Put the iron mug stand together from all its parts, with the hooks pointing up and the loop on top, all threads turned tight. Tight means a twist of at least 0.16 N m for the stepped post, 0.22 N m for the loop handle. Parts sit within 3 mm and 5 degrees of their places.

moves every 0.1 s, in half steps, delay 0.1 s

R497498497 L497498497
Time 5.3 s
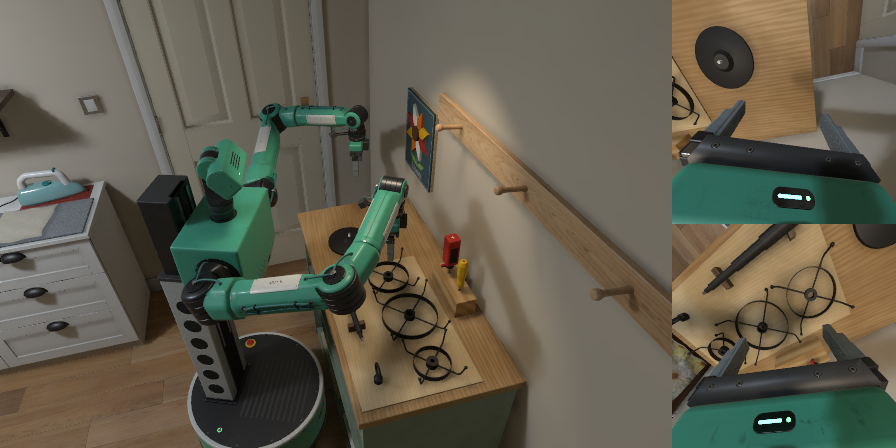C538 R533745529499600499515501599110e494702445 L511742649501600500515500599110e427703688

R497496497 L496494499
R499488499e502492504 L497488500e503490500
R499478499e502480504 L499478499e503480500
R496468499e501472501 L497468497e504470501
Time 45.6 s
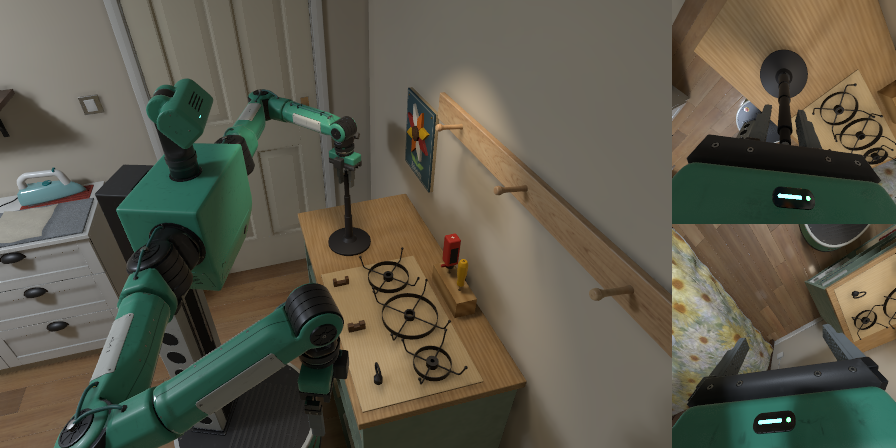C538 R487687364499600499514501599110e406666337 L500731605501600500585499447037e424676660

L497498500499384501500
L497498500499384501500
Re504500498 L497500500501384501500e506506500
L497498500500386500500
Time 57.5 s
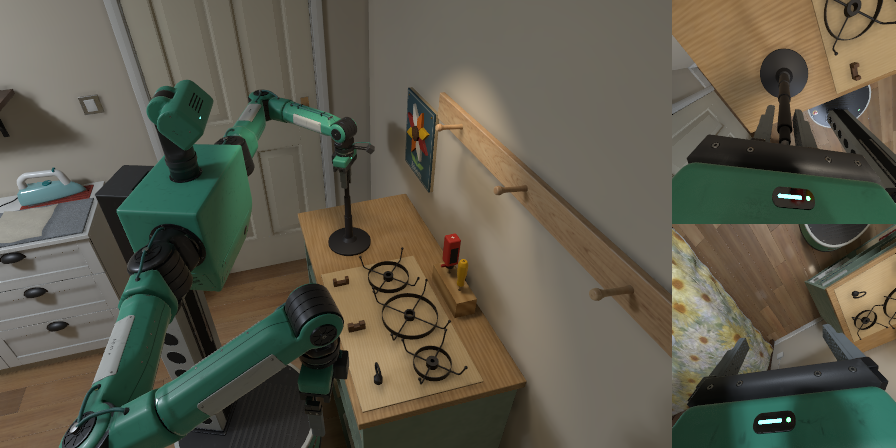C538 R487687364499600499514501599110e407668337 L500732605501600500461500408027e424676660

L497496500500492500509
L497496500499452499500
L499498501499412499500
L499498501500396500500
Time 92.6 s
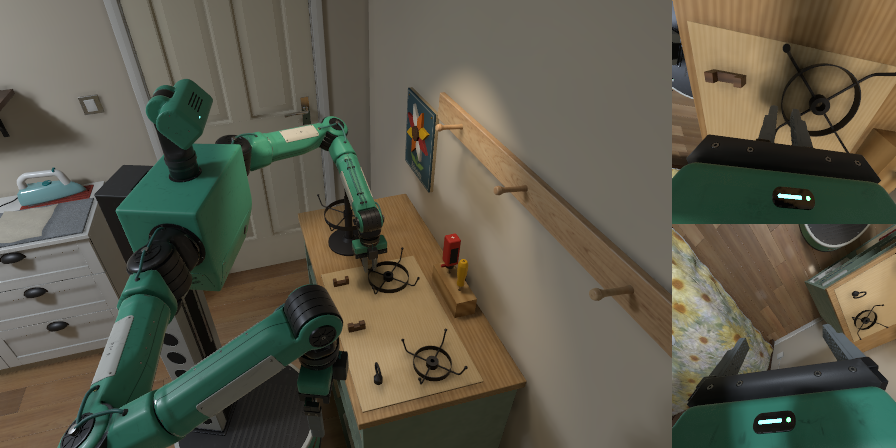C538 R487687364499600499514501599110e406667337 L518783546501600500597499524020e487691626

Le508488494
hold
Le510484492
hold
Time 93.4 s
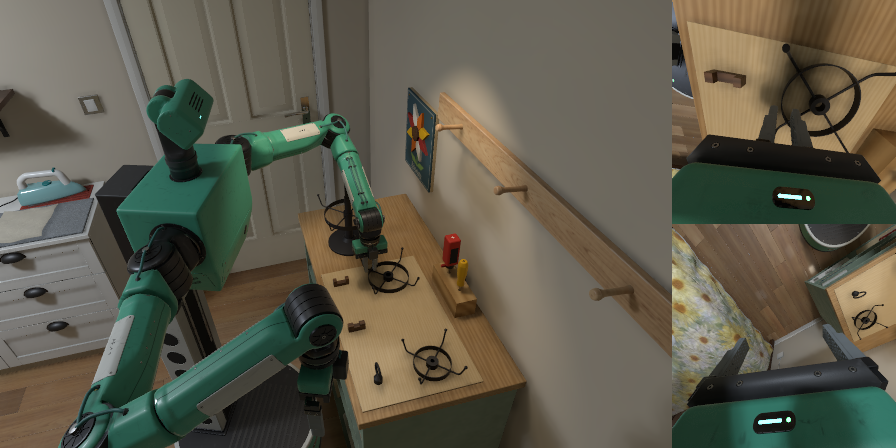C538 R487686364499600499514501599110e406668337 L518783546500600500597500524020e489688625

L499474501
L499454501
L497438500
L499434501
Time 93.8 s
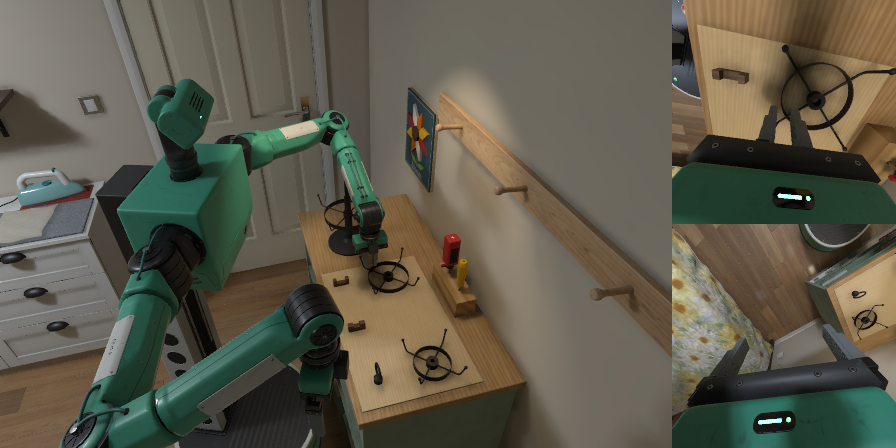C538 R487686364499600499514501599110e406668337 L518775546500600500597500524020e488686627

L499438501
L499454501
L499472501e501480501
L500482500e503486500
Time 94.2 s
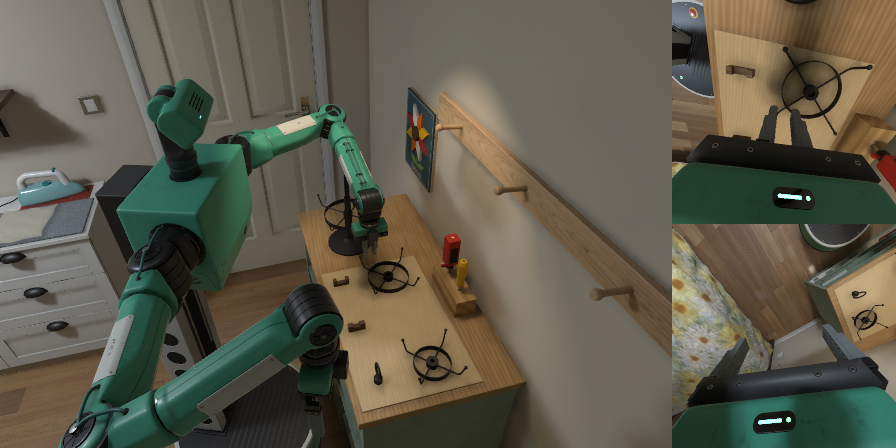C538 R487686364499600499514501599110e406668337 L518764546500600500597500524020e486681629

L497488500
hold
L499498501
hold
hold
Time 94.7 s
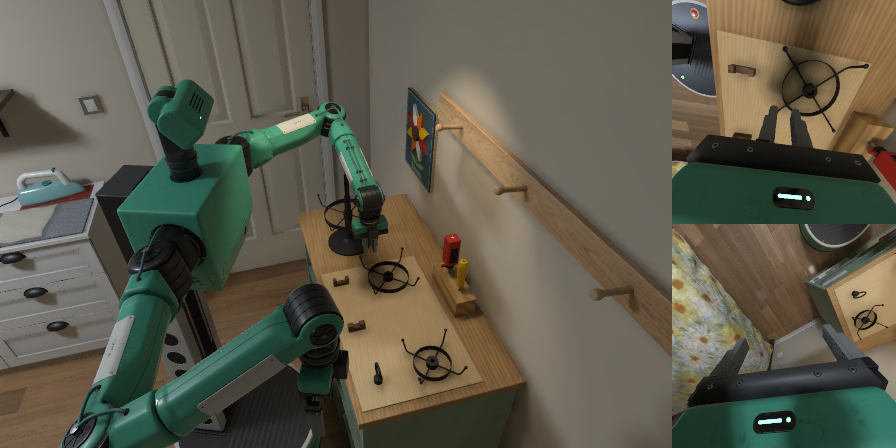C538 R487686364499600499514501599110e406668337 L518762546500600500597500524020e486679629

L499510501
L496526502
L496550502
L496572502
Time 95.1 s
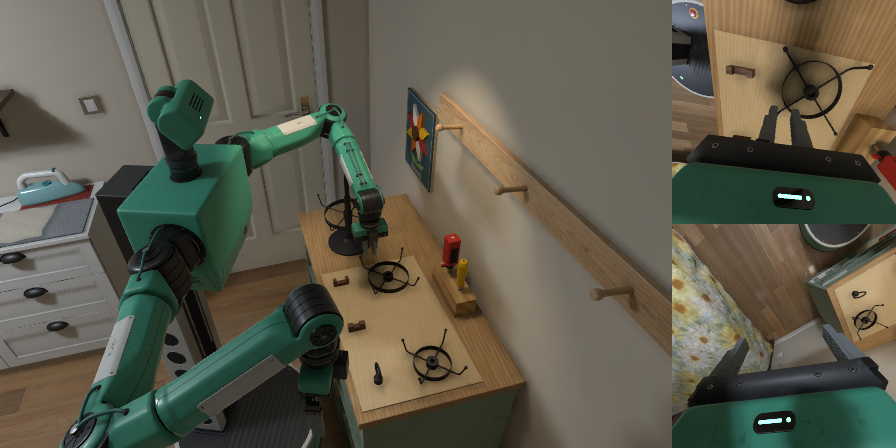C538 R487686364499600499514501599110e406668337 L517766546500600500597500524020e487680629

L494586503
L496590502e512538478
L496586502
L496574502
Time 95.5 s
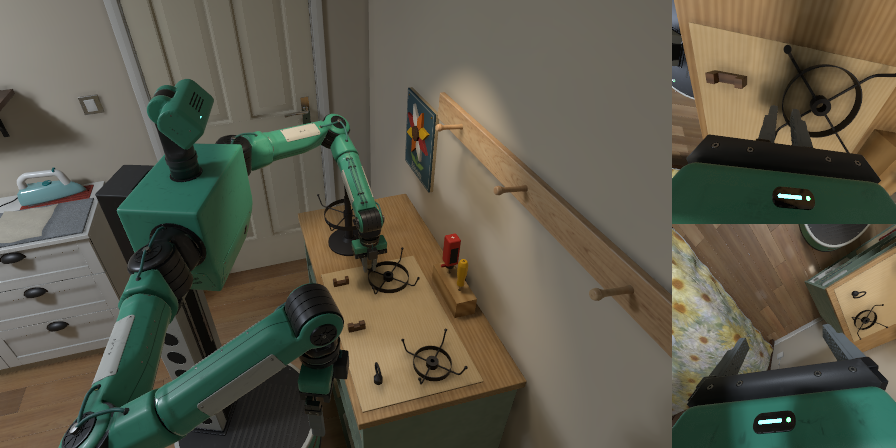C538 R487686364499600499514501599110e406668337 L517785546500600500597500524020e489689625

R497498503 L499498501
hold
hold
L497500503
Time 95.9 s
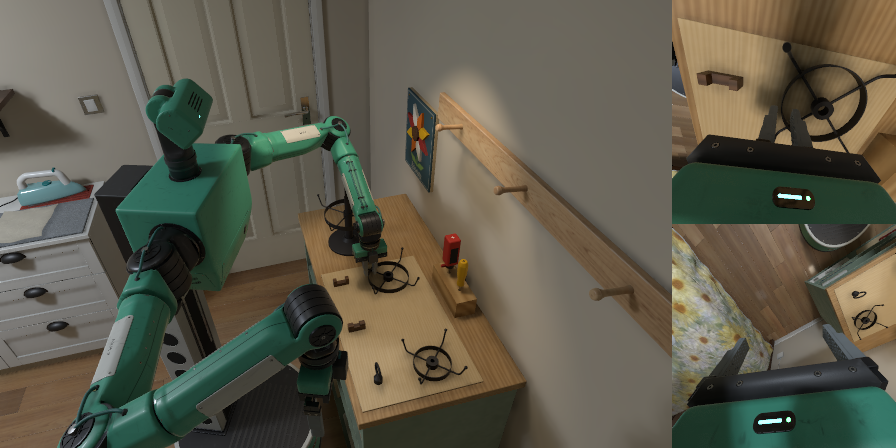C538 R487686364499600499514501599110e406667337 L518787546501600500597499524020e489690624

hold
L500500503
Le505496494
Le510486492
Le511482491
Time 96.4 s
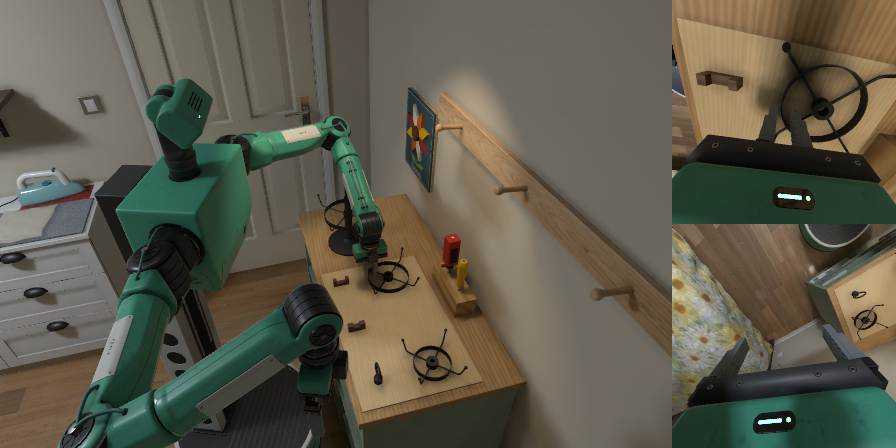C538 R487686364499600499514501599110e406667337 L518787546500600500597500524020e490690624

hold
hold
hold
hold
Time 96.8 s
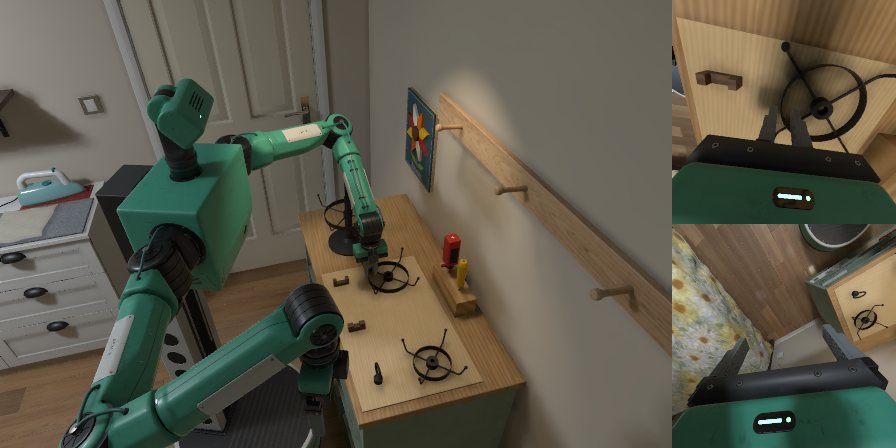C538 R487686364499600499514501599110e406667337 L518787546500600500597500524020e491688623

L499498501
L499488501
L499476501
L499454501
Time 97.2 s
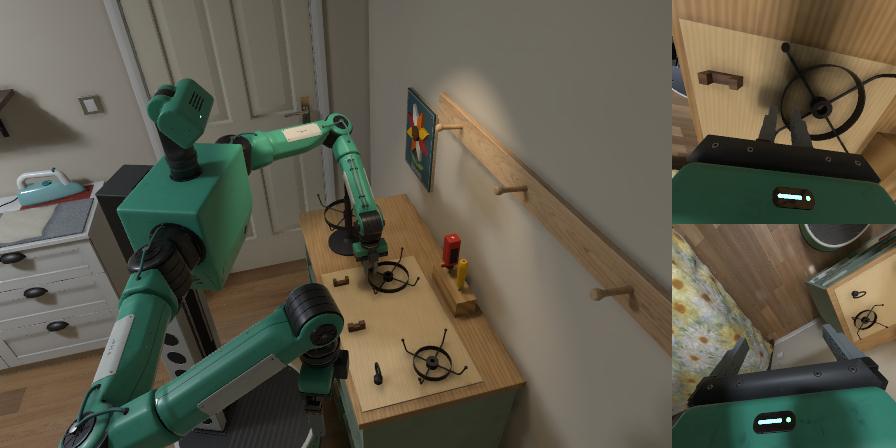C538 R487686364499600499514501599110e406667337 L518785546500600500597500524020e491687623

L500436500
L499432501
L499438501
L497454500e499476504
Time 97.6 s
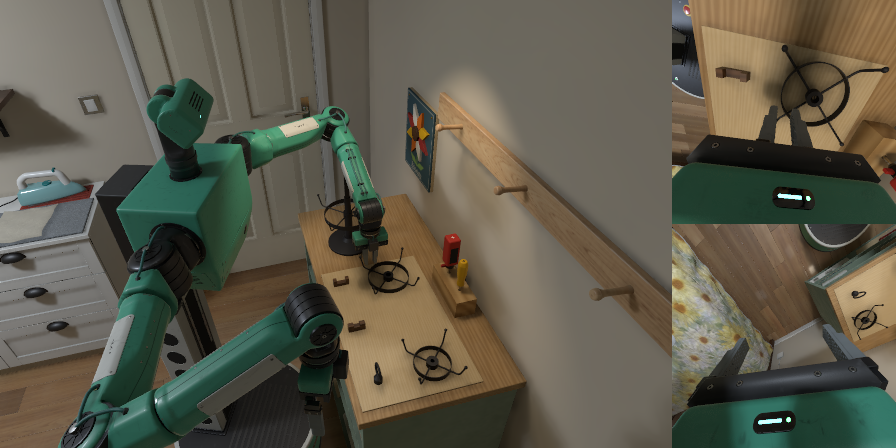C538 R487686364499600499514501599110e406667337 L518772546500600500597500524020e489682626

R499498501 L499472501
L499482501
L499488501
hold
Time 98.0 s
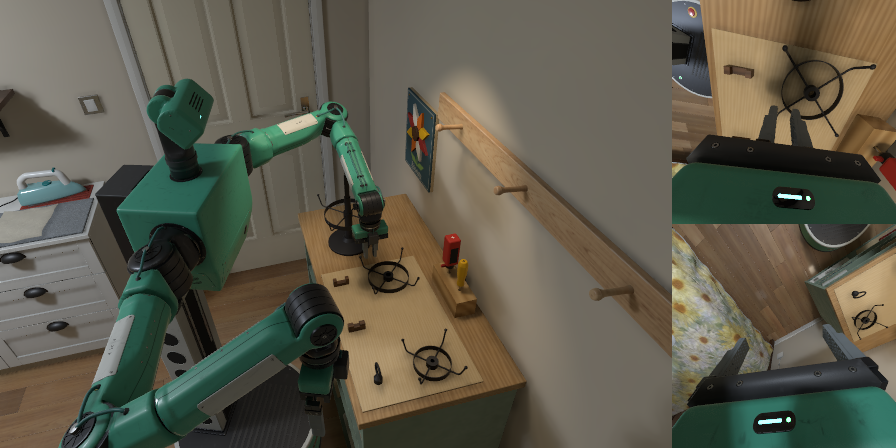C538 R487686364499600499514501599110e406667337 L518766546500600500597500524020e488678628

L499498501
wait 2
Le507488493
Le515464487
Re504498501 Le519450479
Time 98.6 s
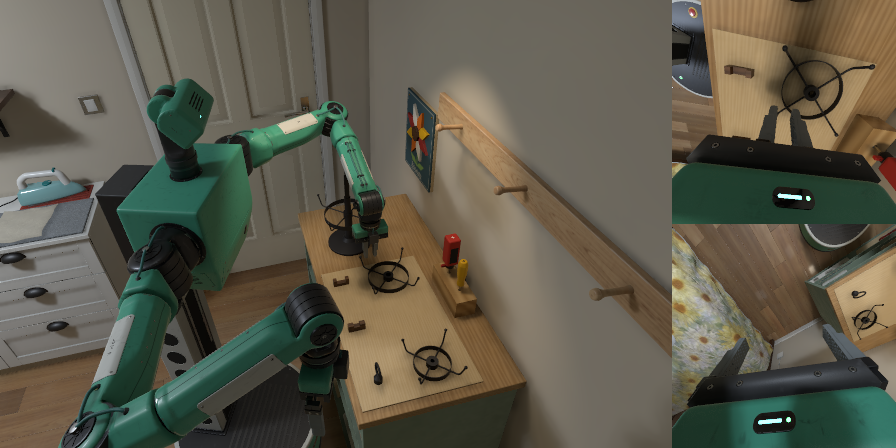C538 R487686364499600499514501599110e406667337 L518766546500600500597500524020e488677627

Le519444477
Le517446475
Le520444467
Le518442465
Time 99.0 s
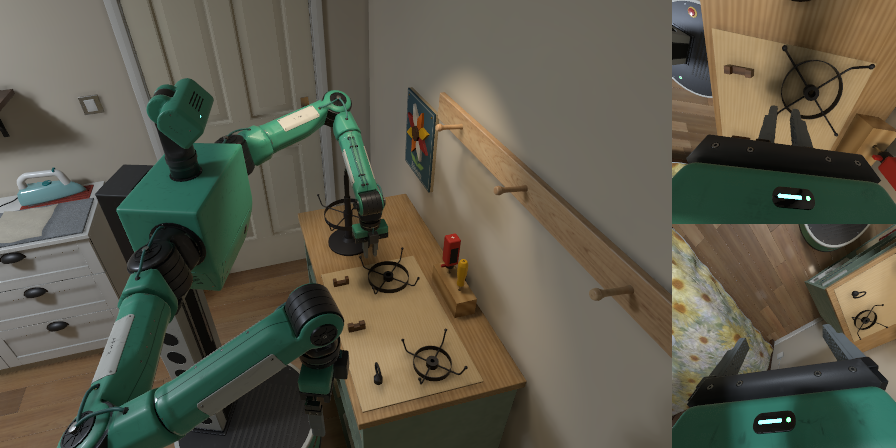C538 R487686364499600499514501599110e406667337 L518766545500600500597500524020e492665623

L499498504e518444460
Le512462473
hold
hold
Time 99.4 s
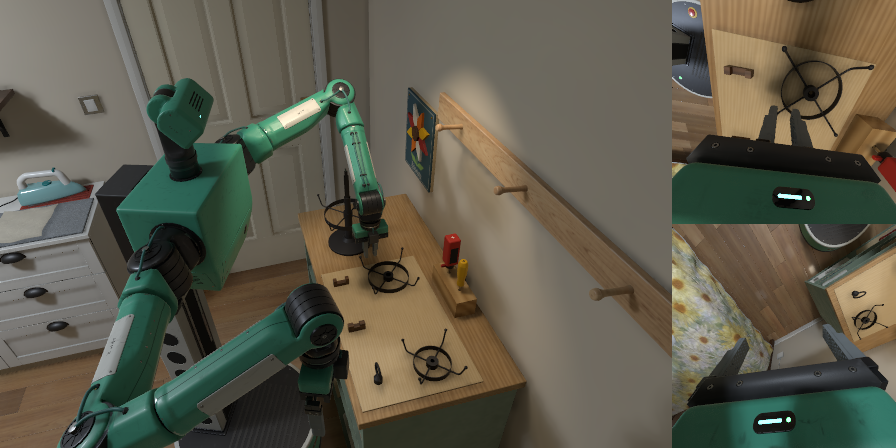C538 R487686364499600499514501599110e406667337 L518766546500600500597500524020e495654616

L499498501
hold
hold
L497512500e503518503
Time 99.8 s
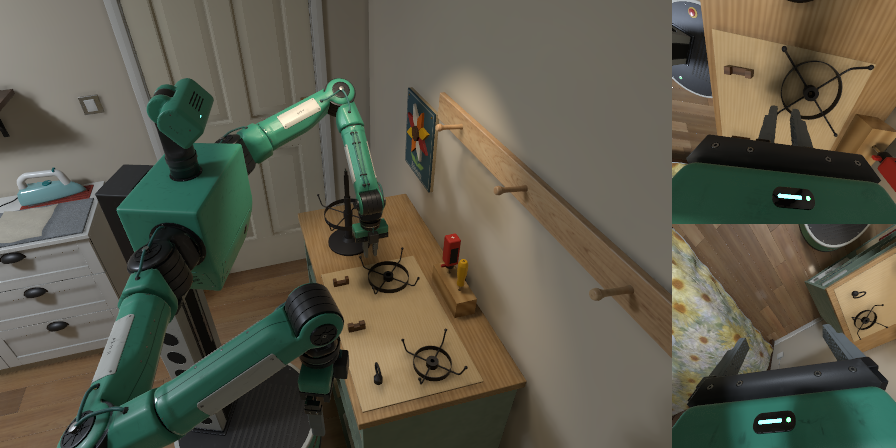C538 R487686364499600499514501599110e406667337 L518766546500600500597500524020e495654616

L496528502e503542508
L494556503e505574510
L493582502e503602511
Re503498500 L493594502e499612510
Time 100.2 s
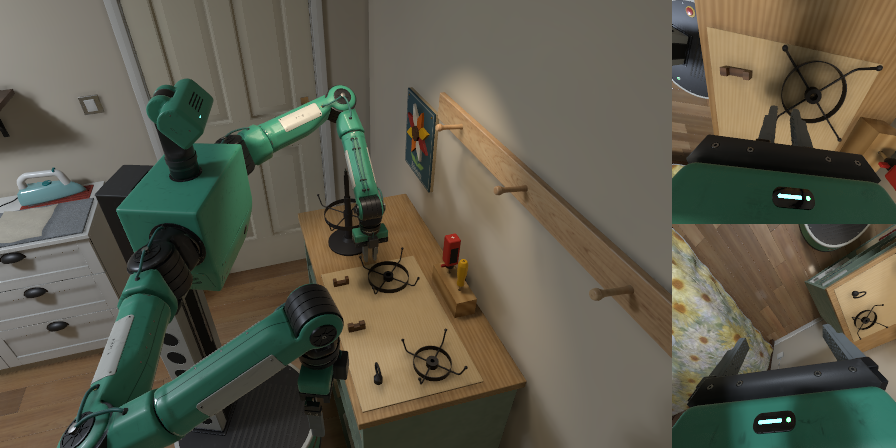C538 R487686364499600499514501599110e406667337 L517773545500600500597500524020e496663617

L493594502e493610505
L496576502e493580502
L497552503
L499530501499502499500
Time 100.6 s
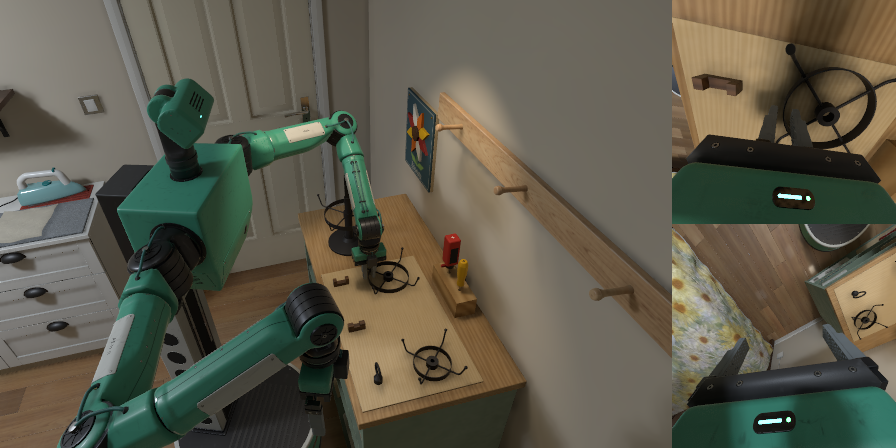C538 R487686364499600499514501599110e406667337 L517793546500600500597500524020e495684619

L497516500
L497508500500500500500
hold
hold
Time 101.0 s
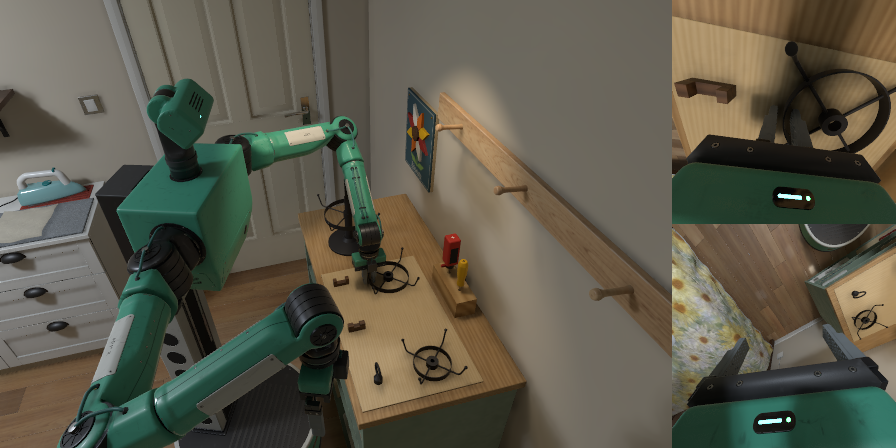C538 R487686364499600499514501599110e406667337 L517797546500600500597500523020e495688618

hold
Le511484488
Le524464471
Le528458463
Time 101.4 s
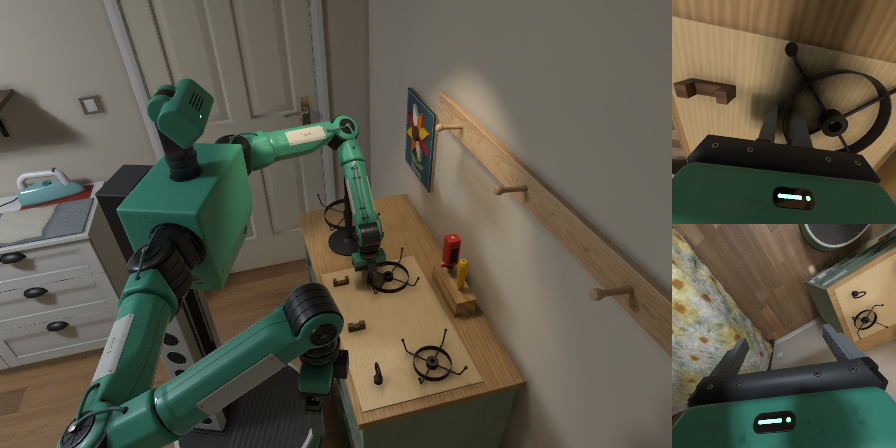C538 R487686364499600499514501599110e406667337 L517798546500600500597500523020e496686617

Le528456461
Le526456459
L500496503e520466467
Le512484478
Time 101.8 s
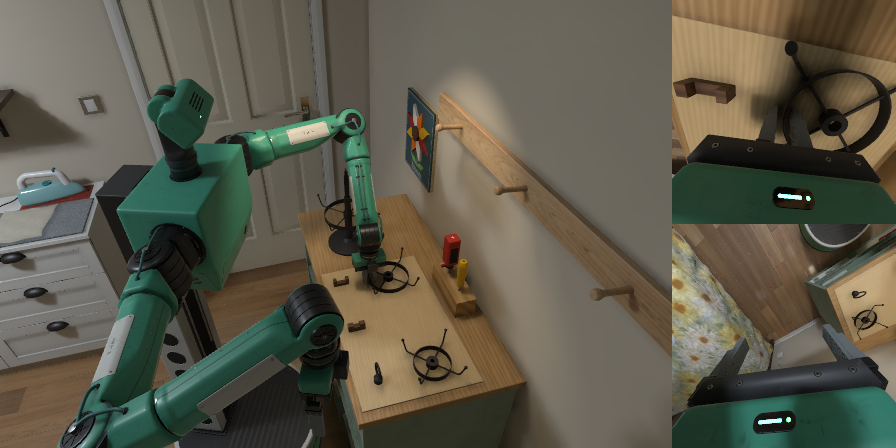C538 R487686364499600499514501599110e406667337 L517797545500600500597500523020e502676609

hold
hold
hold
L497498503500500500480
hold
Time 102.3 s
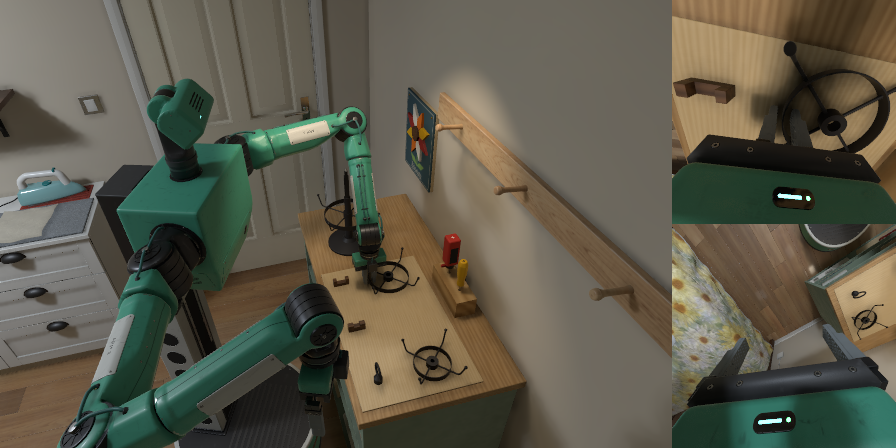C538 R487686364499600499514501599110e406667337 L517797545500600500597500523020e503674606

L499500501
hold
L499498501
L499486501e493504510
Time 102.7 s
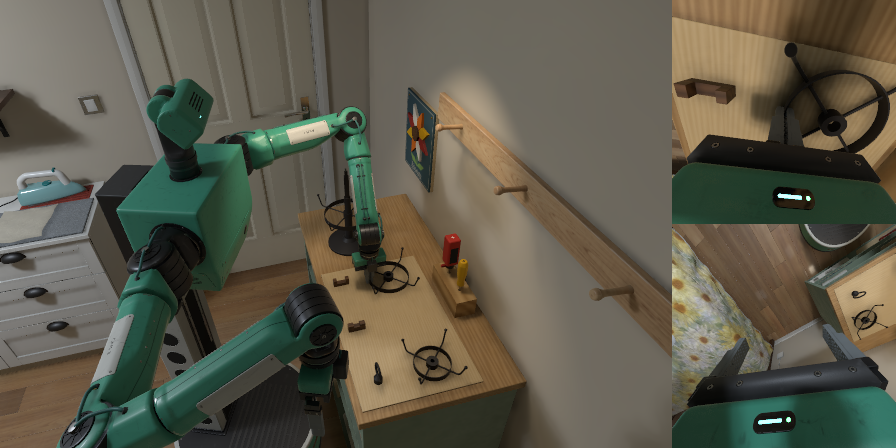C538 R487686364499600499514501599110e406667337 L517797546500600500597500523003e503674607

L497468500e483506528
L497436500e470502551
L499406501e462498563
L500388500e458496564
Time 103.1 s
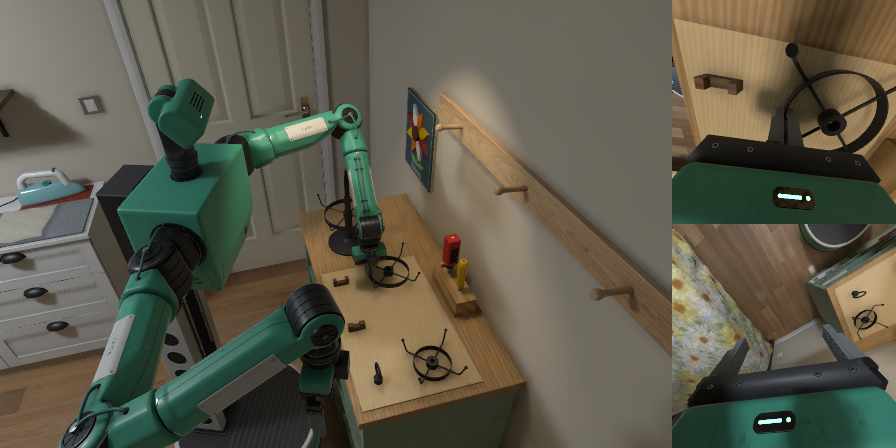C538 R488686364499600499514501599110e406667337 L517787546499600500597501523003e499674613

L500380500e463476550
L501378501e474456528
L503378500e478446521
L500378500e477448519
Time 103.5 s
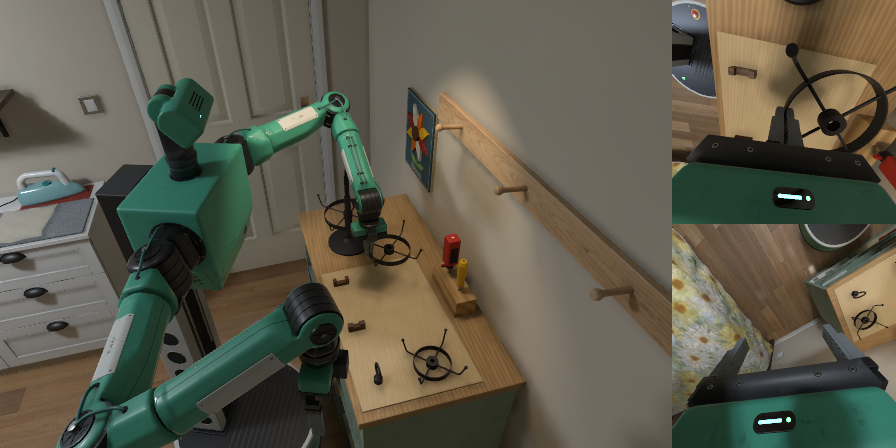C538 R487686364499600499514501599110e406667337 L517761546500600500597500523003e490668625

L500378500e478450515
L496378504e477452514
L493380510e471454520
L480390531e455466535
